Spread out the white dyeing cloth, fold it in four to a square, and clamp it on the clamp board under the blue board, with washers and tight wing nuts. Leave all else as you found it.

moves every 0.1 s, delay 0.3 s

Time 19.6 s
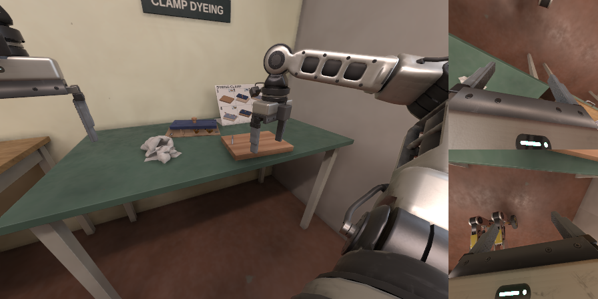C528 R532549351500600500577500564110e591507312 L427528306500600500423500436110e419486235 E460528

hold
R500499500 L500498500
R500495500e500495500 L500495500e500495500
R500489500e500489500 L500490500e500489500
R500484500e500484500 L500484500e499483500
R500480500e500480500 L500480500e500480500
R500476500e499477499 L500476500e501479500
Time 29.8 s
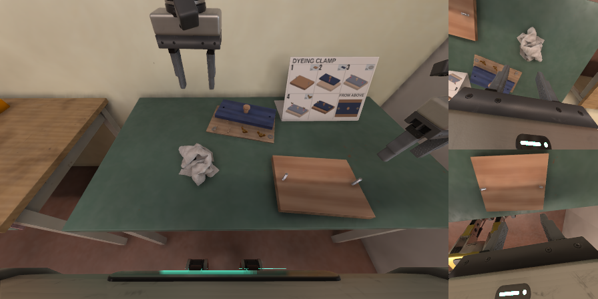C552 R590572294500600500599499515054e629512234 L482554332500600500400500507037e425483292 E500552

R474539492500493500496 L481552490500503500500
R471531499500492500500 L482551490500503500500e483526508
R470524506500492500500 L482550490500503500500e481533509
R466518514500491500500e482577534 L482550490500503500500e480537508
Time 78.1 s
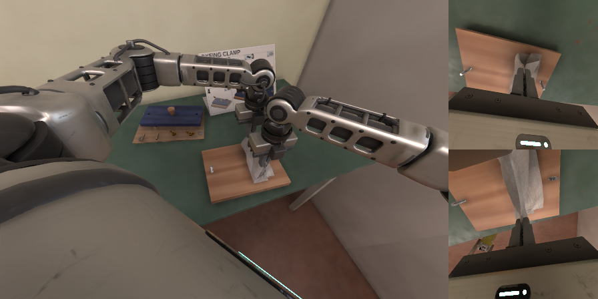C552 R528603314500600500597500524003e583543268 L520603345500600500597500524003e449539338 E533552

R471518492 L471518493
R474516493 L474516493
R479513495 L479513495
R488507497 L488507497
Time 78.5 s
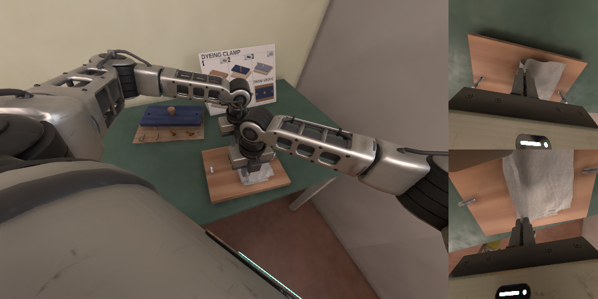C552 R515612311500600500597500524003e574549271 L507612342500600500597500524003e437542336 E533552

hold
L500500500
hold
hold
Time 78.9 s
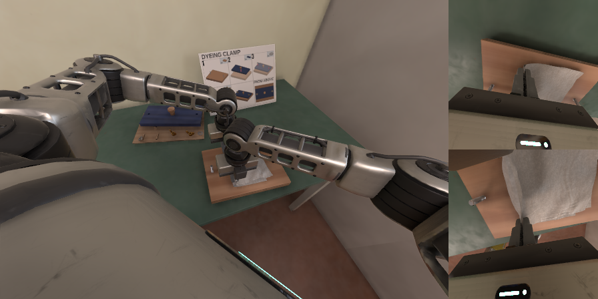C552 R509616309500600500597500524003e570551271 L501616340500600500597500524003e432543334 E533552

R497501499 L497501499
R494503498 L494503497
R492504497 L491504497
R491503497500500500521 L491503497500499500524
R489501496 L489501496e490496497
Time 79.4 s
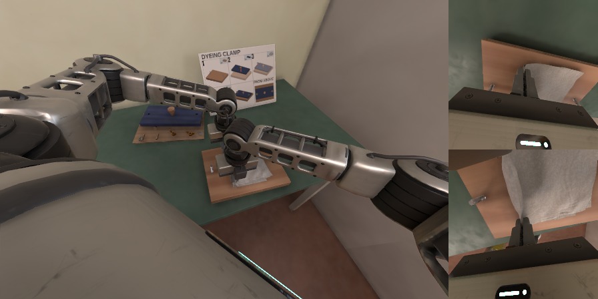C552 R508616309500600500597500524003e569552272 L500616340500600500597500524003e430543334 E533552

R487500496500500500535 L486500496500500500540e490493497
R486499496 L485497497500500500525e486494495
R486496497 L485494497
R488484497500500500503 L488481497
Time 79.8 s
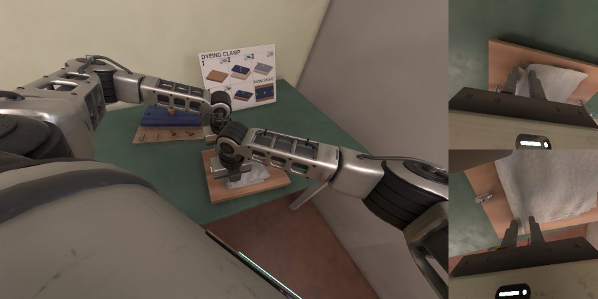C552 R503617307500600500597500524049e565552272 L495617338500600500597500524048e426541332 E533552

R492471498e498484506 L491468499
R494462499 L491466504500501501500
R498462500 L486473512500502501500
R509468503 L475485527500503500500
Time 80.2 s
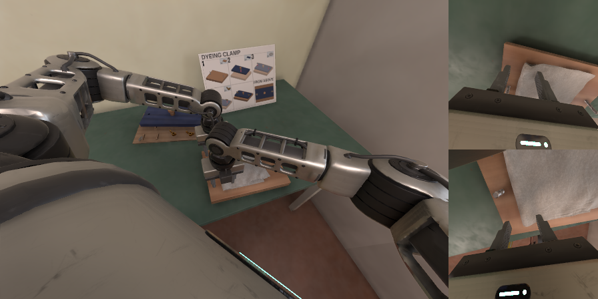C552 R498611306500600500597500524052e562549274 L490609337500600500597500524052e420538330 E533552

R524476508 L465494541500504500500
R540486514 L461499548500505500500
R552494519499500500497 L461499548500506500500
R556497520 L461499548500506500500
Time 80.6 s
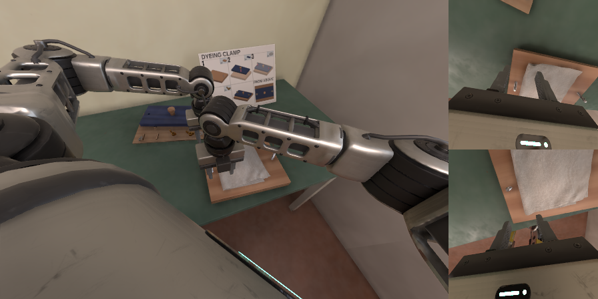C552 R500598307500600500597500524052e566542275 L482602346500600500598500521052e412534326 E533552

R556498520500500500500 L461499548500506500500
R556499520e529492487 L460499548500505500500
R556498520 L460499548501505501500e506497505
R557497520 L461498548501506501500
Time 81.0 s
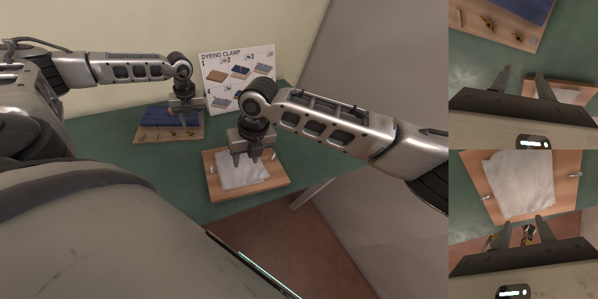C552 R522594315500600500597500524049e581541270 L465601366500600500599500513052e409533323 E533552

R556498520 L462499547501506500500
R556498520 L466503542501505500500
R556498520500500500497 L471507535501504500500
R556498520 L480513525
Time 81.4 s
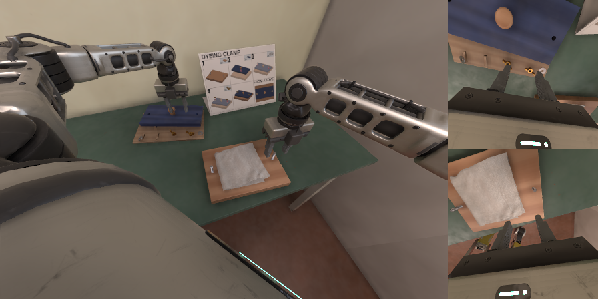C552 R547594323500600500597501524049e590538265 L447600387500600500600500505052e413533326 E533552

R556498520 L489517515
R555498520 L495513507
R552499518 L499505502500500501500
R542503515
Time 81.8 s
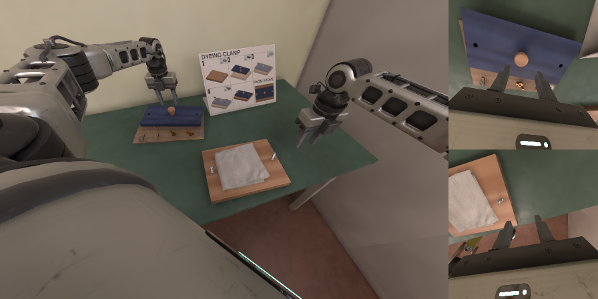C552 R574593333499600499597501524046e592537263 L436605401501600500600499501052e422536331 E533552

R530507511
R515506506
hold
hold
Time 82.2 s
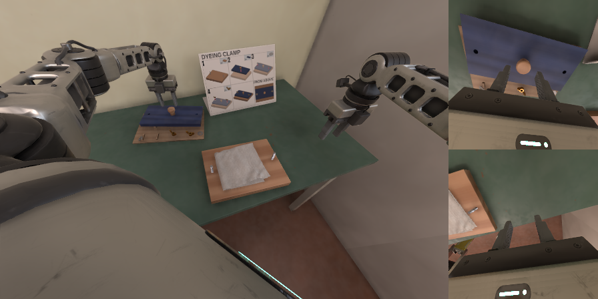C552 R592593339499600499597501524046e586535268 L436607401500600500600500501052e424537332 E533552

hold
hold
hold
hold
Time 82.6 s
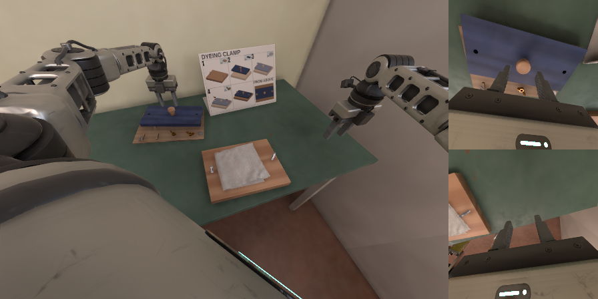C552 R594594340499600500597501524046e585535269 L436607401500600500600500501052e424537332 E533552

hold
R499500500
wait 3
L500507501
L500515501
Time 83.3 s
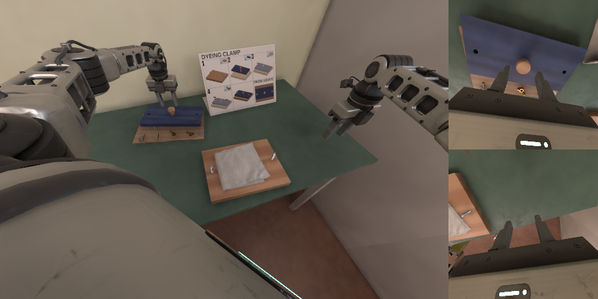C552 R594594340499600500597501524046e585535269 L436607401500600500600500501052e424537332 E533552

L500518501
L500518501
L500518500
L500516500
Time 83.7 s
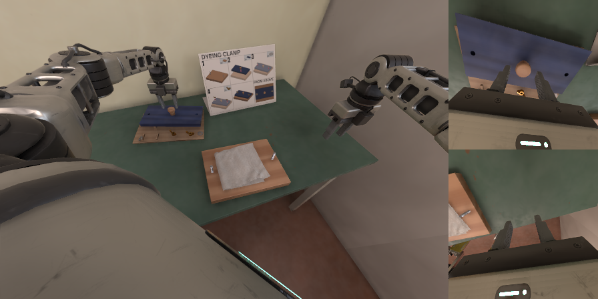C552 R594594340499600500597501524046e585535269 L436613402500600500600500501052e426539332 E533552

L500510501
hold
hold
L501499500500500500460
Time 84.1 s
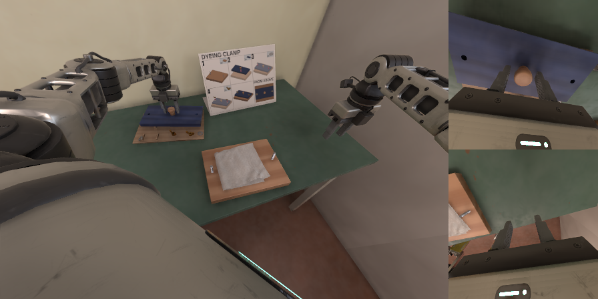C552 R594594340499600500597501524046e585535268 L436618402500600500600500501052e429543333 E533552

L500499500500500500460
L500500500500500500460
L500500500500500500490
L500500500500500500490
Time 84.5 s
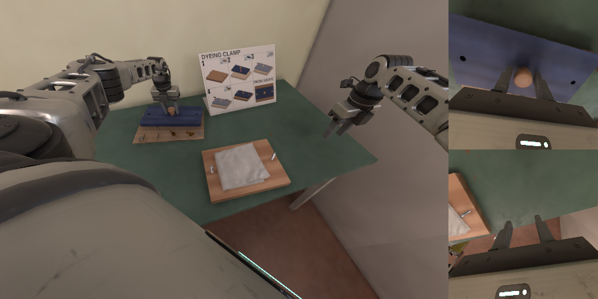C552 R594594340499600500597501524046e585535269 L436618402500600500600500501033e429543333 E533552

L500500500500500500490
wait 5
L500484500
L500469500
L501461498
L503462494
L509471485500499500500
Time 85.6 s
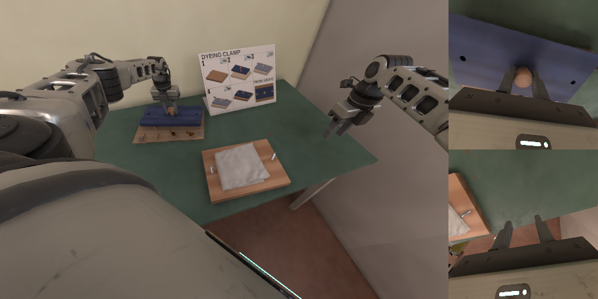C552 R594594340499600499597501524046e585535268 L436612402500600500600500501033e426540332 E533552

L516482474500498499500
L523491463500497499500
L527496457500497500500
L529499455500497500500
